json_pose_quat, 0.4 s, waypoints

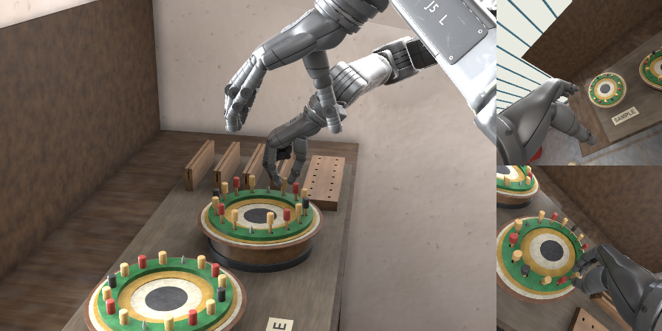R 457 -116 125, 3 0 -100, 99 13 3, 9, tips 15 34 125, 24 59 126, 6 58 126, -10 41 61, -21 40 55. L 414 319 394, 0 0 -100, -100 5 0, 96, tips 15 12 123, 21 -106 124, 4 -106 125, -13 -107 122, -28 -104 102. Base. Camera 347 998 620, 15 -91 -39, -99 -16 0
{"right": {"position": [0.457, -0.116, 0.125], "rotation": [0.009, 0.661, 0.750, 0.011], "gripper": 0.009, "thumb": [0.015, 0.034, 0.125], "index": [0.024, 0.059, 0.126], "middle": [0.006, 0.058, 0.126], "ring": [-0.010, 0.041, 0.061], "little": [-0.021, 0.040, 0.055]}, "left": {"position": [0.414, 0.319, 0.394], "rotation": [0.001, 0.689, -0.724, 0.001], "gripper": 0.096, "thumb": [0.015, 0.012, 0.123], "index": [0.021, -0.106, 0.124], "middle": [0.004, -0.106, 0.125], "ring": [-0.013, -0.107, 0.122], "little": [-0.028, -0.104, 0.102]}, "base": [0.000, 0.000, 0.000]}

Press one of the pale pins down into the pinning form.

{"right": {"position": [0.460, -0.122, 0.156], "rotation": [-0.022, 0.661, 0.750, -0.028], "gripper": 0.028, "thumb": [0.015, 0.025, 0.125], "index": [0.023, 0.068, 0.126], "middle": [0.006, 0.068, 0.126], "ring": [-0.010, 0.041, 0.064], "little": [-0.021, 0.040, 0.057]}}
